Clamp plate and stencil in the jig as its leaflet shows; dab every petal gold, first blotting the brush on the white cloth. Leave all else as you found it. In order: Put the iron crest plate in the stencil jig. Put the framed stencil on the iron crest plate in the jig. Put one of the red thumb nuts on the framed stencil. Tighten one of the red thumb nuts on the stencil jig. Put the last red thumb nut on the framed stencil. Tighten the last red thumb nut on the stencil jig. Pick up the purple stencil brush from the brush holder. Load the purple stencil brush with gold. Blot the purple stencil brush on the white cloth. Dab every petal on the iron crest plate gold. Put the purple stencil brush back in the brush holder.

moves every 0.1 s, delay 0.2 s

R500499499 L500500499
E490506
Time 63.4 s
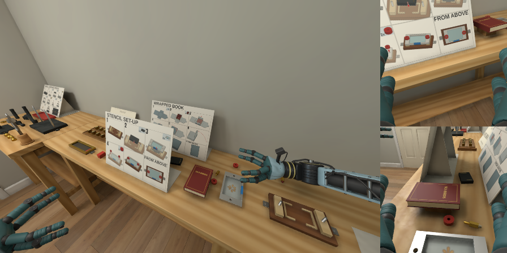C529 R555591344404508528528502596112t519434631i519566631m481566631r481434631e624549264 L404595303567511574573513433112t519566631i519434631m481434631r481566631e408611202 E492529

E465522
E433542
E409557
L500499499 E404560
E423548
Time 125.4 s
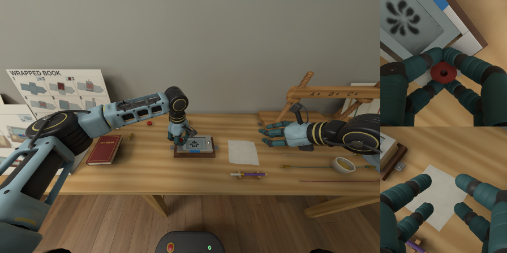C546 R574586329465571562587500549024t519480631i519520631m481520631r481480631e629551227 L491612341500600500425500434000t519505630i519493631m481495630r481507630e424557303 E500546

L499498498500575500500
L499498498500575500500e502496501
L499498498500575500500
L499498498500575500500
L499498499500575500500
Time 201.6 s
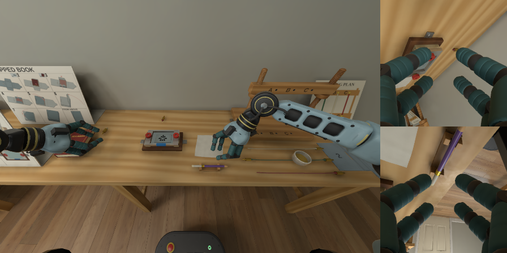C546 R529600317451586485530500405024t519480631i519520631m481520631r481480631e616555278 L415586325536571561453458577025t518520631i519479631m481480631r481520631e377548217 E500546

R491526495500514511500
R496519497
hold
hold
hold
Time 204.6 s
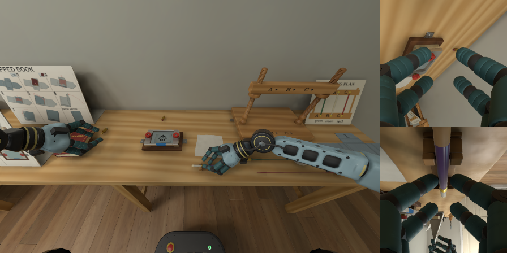C546 R521616315429570501499500400010t519488631i519514631m481514631r481486631e620563270 L415586325536571561453458577025t518520631i519479631m481480631r481520631e377548218 E500546

Rt500500499i500500499m500495500r500505500
Ri500500499m500495500r500505500
Rm500495500r500505500
Rt500507498i500493498m500495497r500505497
Rt500511496i500486495m500490494r500510494
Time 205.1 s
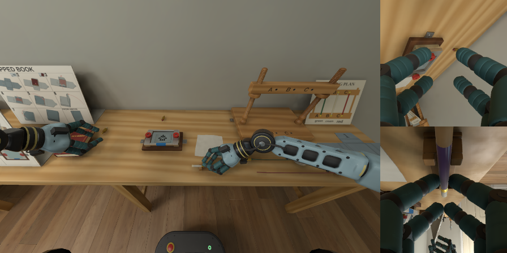C546 R521616315429570501499500400007t519489631i519513631m481508631r481493631e620563270 L415586325536571561453458577025t518520631i519479631m481480631r481520631e377548218 E500546

Rt500513495i500482493m500486492r500514492
hold
Rr500513493
hold
R500498499
R500496499
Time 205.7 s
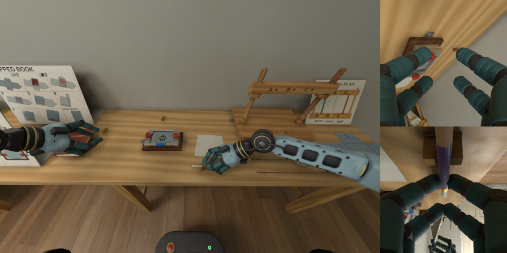C546 R521616315429570501499500400003t519491631i519511631m481506630r481495630e620563270 L415586325536571561453458577025t518520631i519479631m481480631r481520631e377548217 E500546

R500493499
R501491499
hold
hold
hold
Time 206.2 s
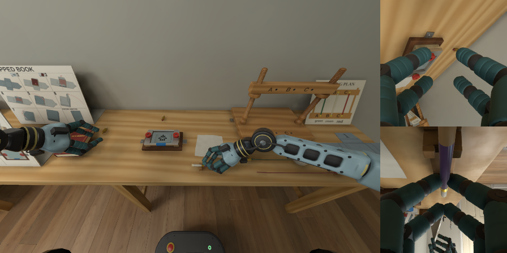C546 R521614315429570501499500400003t519491631i519511631m481506630r481495630e620562270 L415586325536571561453458577025t518520631i519479631m481480631r481520631e377548218 E500546

hold
R500502500
R500505499
R500507499
R500507499
hold
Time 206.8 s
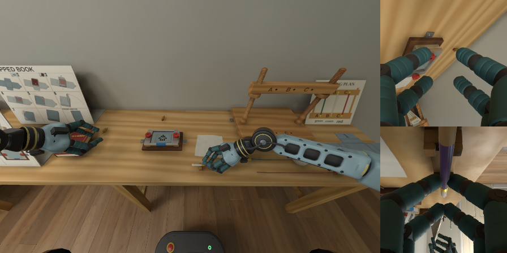C546 R521615315429570501499500400003t519491631i519511631m481506630r481495630e620562270 L415586325536571561453458577025t518520631i519479631m481480631r481520631e377548218 E500546

hold
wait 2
Rt500508496i500487494m500490495r500510495
Rt500503499i500496498m500497498r500503498
Rt500499500i500501500m500501500r500499500
Rt500497500i500503500m500503500r500497500
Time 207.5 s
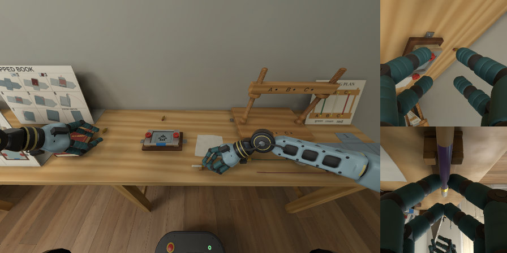C546 R521616315429570501499500400003t519491631i519511631m481506630r481495630e620563270 L415586325536571561453458577025t518520631i519479631m481480631r481520631e377548217 E500546

Rt500495500i500505500m500505500r500495500
Rt500492500i500508500m500509501r500491501
Ri500505500r500491501
Rt500496500i500502500m500506501
Rt500499500
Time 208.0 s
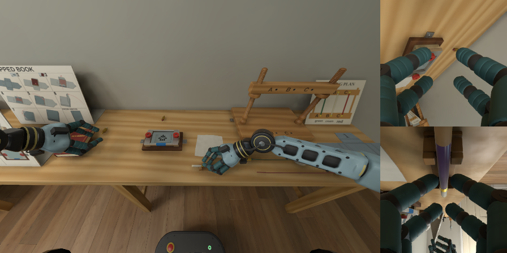C546 R520616315429570501499500400014t519486631i519516631m481511630r481489630e620563270 L415586325536571561453458577025t518520631i519479631m481480631r481520631e377548218 E500546

Ri500499500m500502500
Rr500499500
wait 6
R501501499
R502503499
R502503499500500499500
hold
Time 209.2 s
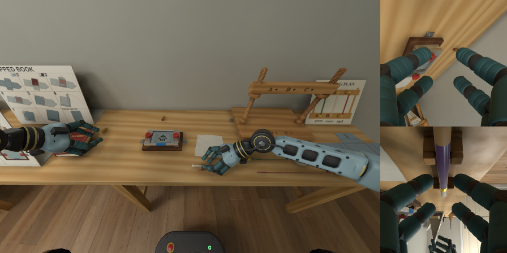C546 R520616315429570501499500400020t519482631i519518631m481517631r481482631e620563270 L415586325536571561453458577025t518520631i519479631m481480631r481520631e377548218 E500546

hold
hold
hold
R500499498t500505500i500495500m500495500r500505500
R500499498500499501500
Rt500505500i500495500m500495500r500505500
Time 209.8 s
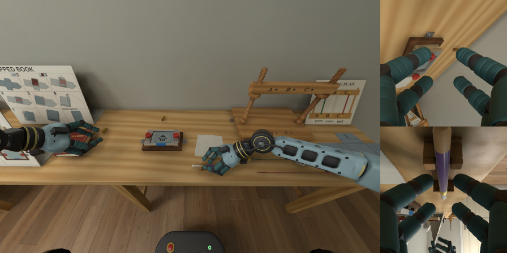C546 R521617315430571501499500400020t519482631i519518631m481517631r481482631e620563270 L415586325536571561453458577025t518520631i519479631m481480631r481520631e377548218 E500546

Rt500505500i500495500m500495500r500505500
Rt500505500i500495500m500495500r500505500
Rt500505500i500495500m500495500r500505500
Rt500500499i500499500m500495500r500505500
Ri500500499m500495500r500505500
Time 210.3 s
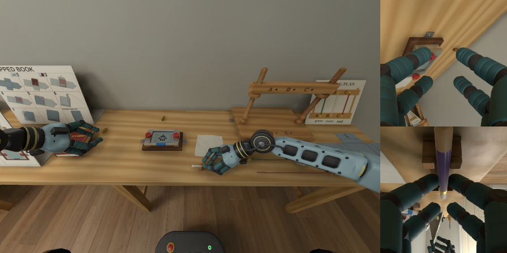C546 R521617314429571500500500400007t519489632i519512631m481511631r481489631e620563270 L415586325536571561453458577025t518520631i519479631m481480631r481520631e377548218 E500546

Rt500506498i500492497m500495498r500505498
Rt500511496i500486494m500490494r500510494
Rt500514495i500482492m500485491r500515491
Rm500486492r500514492
Rt500512495
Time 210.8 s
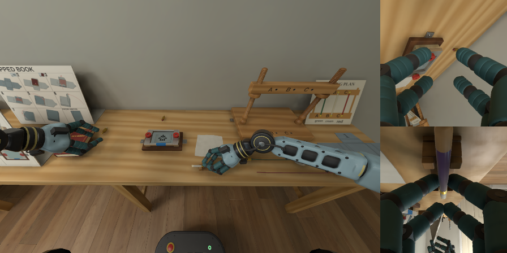C546 R521617314429570500500500400004t519490631i519510631m481506631r481494631e620563270 L415586325536571561453458577025t518520631i519479631m481480631r481520631e377548217 E500546

Rm500487493
hold
hold
R500498499
R500495499
R500493499
R501491499
R501493499
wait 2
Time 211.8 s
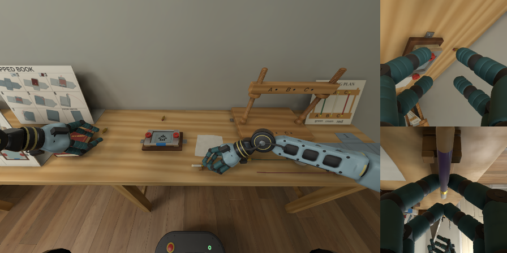C546 R521615314429570500500500400003t519491631i519510631m481505630r481494630e620563270 L415586325536571561453458577025t518520631i519479631m481480631r481520631e377548217 E500546

hold
hold
R500490499
R501478499501499499500
R503458500501493495500
R507442501501485490500
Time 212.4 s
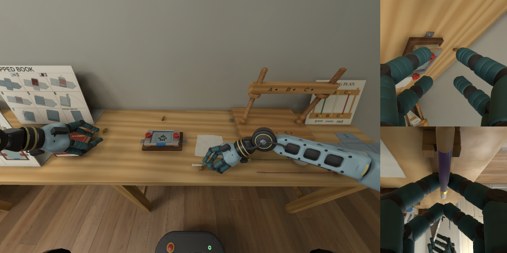C546 R521614314429570500500500400003t519491631i519510631m481505630r481494630e620562269 L415586325536571561453458577025t518520631i519479631m481480631r481520631e377548218 E500546

R520433502502473484500
R535432503504464478500e485469527
R553444504508456474500
R567458504512450472500
R576475504517446471500
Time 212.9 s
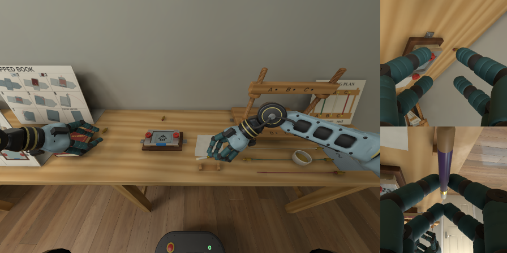C546 R526595315441580488521501402003t519491631i519510631m481505630r481494630e619556274 L415586325536571561453458577025t518520631i519479631m481480631r481520631e377548218 E500546

R580487504521444472500
R580494504525444474500
R579497503528444477500
R579498502531444482500
R579499502533444486500
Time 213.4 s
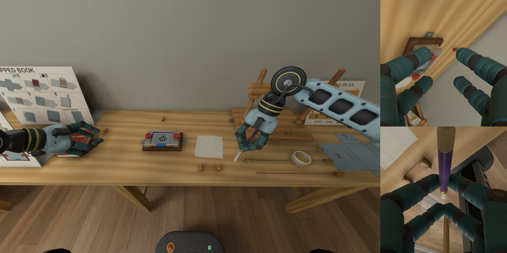C546 R553587317483597484577503437003t519491631i519510631m481505630r481494630e618549275 L416587325536571561453458577025t518520631i519479631m481480631r481520631e377548217 E500546

R581500502534444492500
R583501502535444497500e523505388
R586501502535445502500e510508385
R588502501534445507500
R591503502532448511500
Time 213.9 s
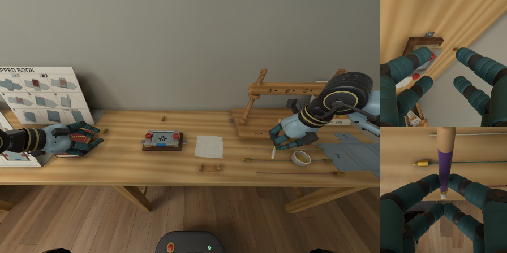C546 R583587319497598521600502505003t519491631i519510631m481505630r481494630e629549247 L415587325536571561453458577025t518520631i519479631m481480631r481520631e377548217 E500546

R593507503530452515500
R587517504526459515500
R576526505521467514500
R552531503514477509500
R530530502508487505500
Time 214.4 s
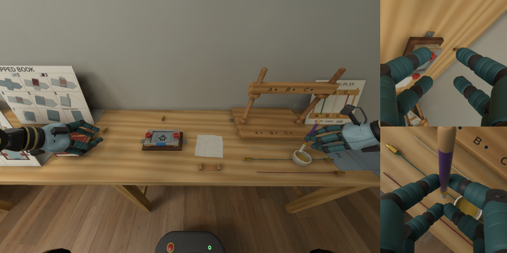C546 R618588321455578543571502570003t519491631i519511631m481505630r481494630e628552224 L415586325536571561453458577025t518520631i519479631m481480631r481520631e377548218 E500546

R512522500
hold
hold
hold
hold
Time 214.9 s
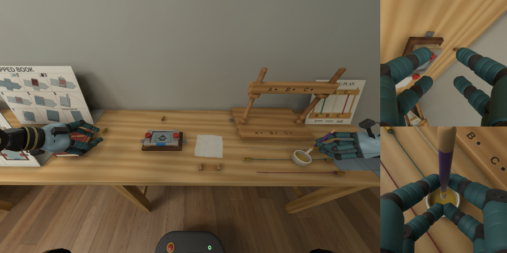C546 R628597322444571543560499580003t519491631i519511631m481505630r481494630e629552228 L415586325536571561453458577025t518520631i519479631m481480631r481520631e377548218 E500546

hold
hold
Rt500511495i500482491
hold
R499499499
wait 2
R499505499501499500500
R498511499
R498518499e500508501 Le499500500
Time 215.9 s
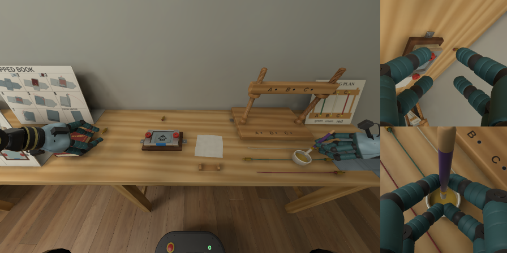C546 R628598322444571543560499580003t519491631i519510631m481505630r481494630e629552228 L415586325536571561453458577025t518520631i519479631m481480631r481520631e377548218 E500546

R499522498e499514501
R500522498e499518501
R500519499e498518499
R499513499
hold
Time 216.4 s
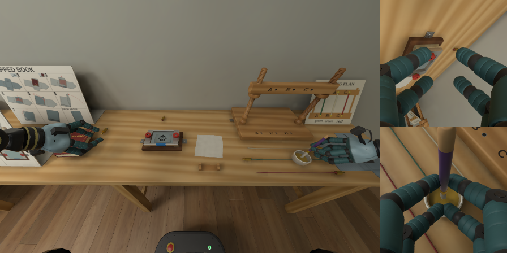C546 R627605322443571543559498581003t519491631i519510631m481505630r481494630e629555228 L415586325536571561453458577025t518520631i519479631m481480631r481520631e377548218 E500546

hold
hold
hold
hold
hold
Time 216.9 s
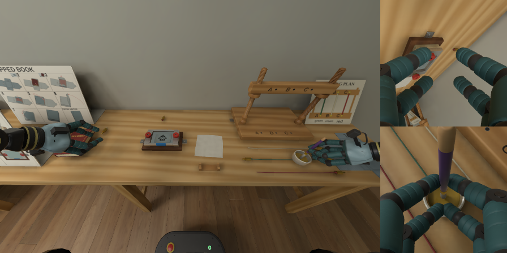C546 R627607322444571543559498581003t519491631i519510631m481505630r481494630e629558228 L415586325536571561453458577025t518520631i519479631m481480631r481520631e377548218 E500546

hold
hold
R500490499
R498480500
R491464501
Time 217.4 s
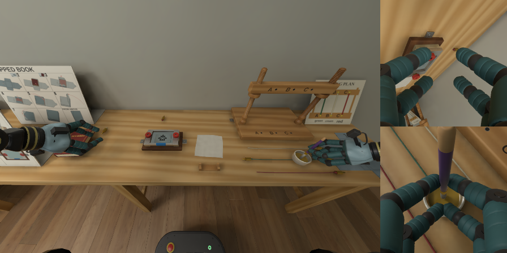C546 R627607322444571543559498581003t519491631i519510631m481505630r481494630e629558228 L415586325536571561453458577025t518520631i519479631m481480631r481520631e377548218 E500546

R480454503500499500500
R462453507500498500500
R444460512500496500500
R429473515500495500500e501497507
R420484517500495501500e502495512
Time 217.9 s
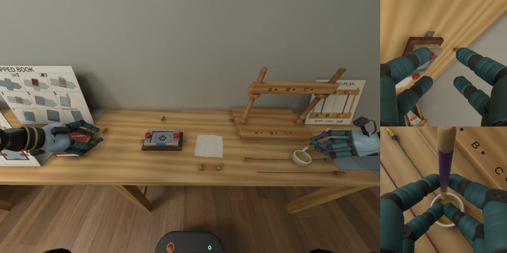C546 R621594323443571542558498581003t519491631i519510631m481505630r481494630e628558227 L415586325536571561453458577025t518520631i519479631m481480631r481520631e377548218 E500546

R416492517500495501500e502493518
R414496517500494501500e502491524
R414498517501494501500
R414499517501493501500
R414499517501493501500
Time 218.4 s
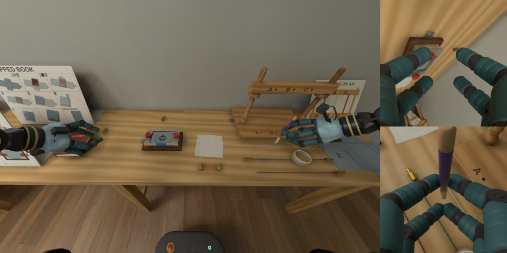C546 R591588330441571538553498585003t519491631i519510631m481505630r481494630e629555232 L415586325536571561453458577025t518520631i519479631m481480631r481520631e377548218 E500546

R414500517501494501500
R413501516501494501500
R414502516501494501500e484474560
R415507516501495501500e479475562
R419515516501495500500
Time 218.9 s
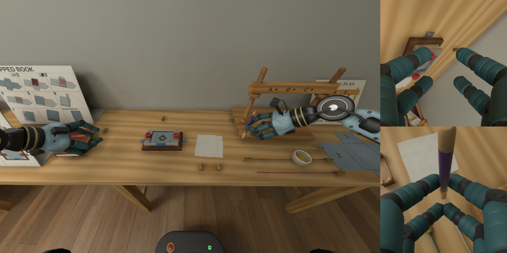C546 R559588337438571533546498589003t519491631i519510631m481505630r481494630e629548249 L415586325536571561453458577025t518520631i519479631m481480631r481520631e377548218 E500546

R432529513500496500500
R448540510
R468543505500498501500
R484537502501499501500t500510496i500481491
R495525500
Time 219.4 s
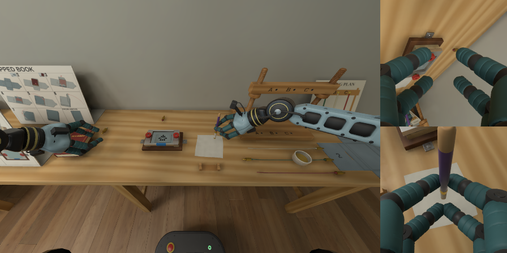C546 R533597343437572529540499592003t519491631i519510631m481505630r481494630e620542271 L416586325536571561453458577025t518520631i519479631m481480631r481520631e377548217 E500546

R499514499
hold
hold
hold
hold
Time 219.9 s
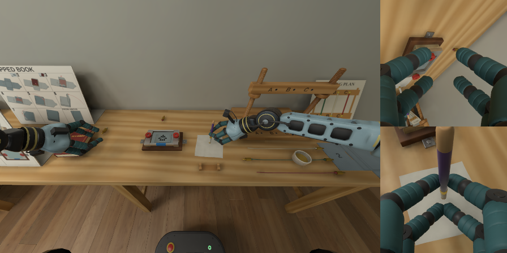C546 R530605343436571529539498592003t519491631i519510631m481505630r481494630e617544275 L415586325536571561453458577025t518520631i519479631m481480631r481520631e377548217 E500546

hold
hold
hold
R502500499
hold
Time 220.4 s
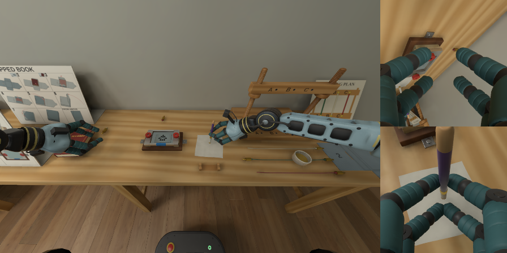C546 R530605343436571529540498592003t519491631i519510631m481505630r481494630e617544275 L415586325536571561453458577025t518520631i519479631m481480631r481520631e377548217 E500546

hold
hold
hold
R500508499
R500515498499500501500
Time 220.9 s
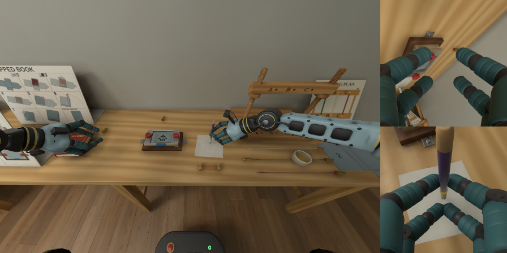C546 R530605343436571529540498592003t519491631i519510631m481505630r481494630e618544275 L415586325536571561453458577025t518520631i519479631m481480631r481520631e377548217 E500546

R500516498
R501509498
R501495499
R500486499
R500493499e499494500
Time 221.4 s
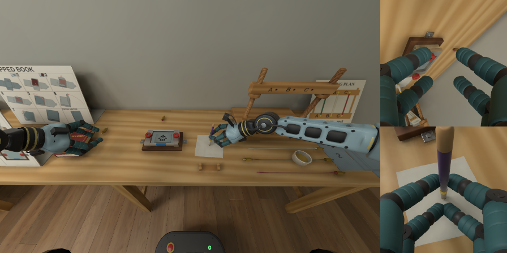C546 R530609343435571529540499592003t519491631i519510631m481505630r481494630e617546276 L415586325536571561453458577025t518520631i519479631m481480631r481520631e377548217 E500546

R500505499e498498503
R500511499
R501507499
R501495499
R501485499
